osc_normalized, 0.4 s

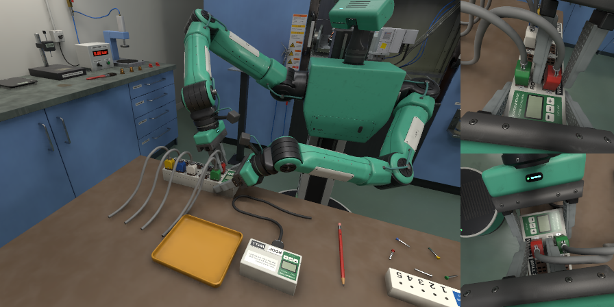R 554 -387 68, 4 32 -95, 100 -10 1, 28. L 569 -373 27, -7 -79 -60, -100 9 0, 78. Camera 1148 -218 460, -85 -20 -50, -25 97 3

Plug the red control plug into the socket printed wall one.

[-0.003, -0.014, 0.031, 0.000, 0.000, 0.000, 0.48, -0.003, 0.001, 0.024, 0.000, 0.000, 0.000, -0.24]
